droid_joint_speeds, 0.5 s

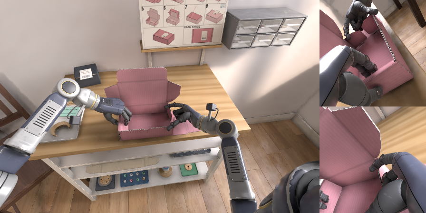R joints 73 11 -57 99 70 -59 21, 514 -155 835, 23 93 -30, 96 -26 -7, 78, tips 20 -27 116, 26 92 125, 5 40 64, -10 38 58, -22 37 54. L joints 26 63 -65 65 96 -77 -68, 536 38 824, 3 -16 -99, 10 98 -16, 15, tips 16 -33 124, 24 -62 125, 6 -62 125, -10 -41 60, -22 -40 54. Torso joints 472. Base. Head -14 46. Camera 108 -19 1335, 67 -17 -72, -24 -97 0

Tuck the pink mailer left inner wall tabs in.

[0.00, 0.00, 0.00, 0.00, 0.00, 0.00, 0.00, 0.34, 0.000, 0.000, 0.000, 0.000, 0.000, 0.000, 0.000, 0.000, 0.000, 0.000, 0.000, 0.000, 0.000, 0.000, 0.000, 0.03, -0.06, 0.06, -0.02, 0.07, -0.01, -0.08, 1.00, 0.001, -0.011, -0.006, 0.001, 0.003, -0.001, 0.000, 0.006, -0.003, 0.000, -0.002, -0.004, 0.001, -0.002, -0.003, 0.000, 0.000, 0.000, 0.000, 0.00, 0.00]
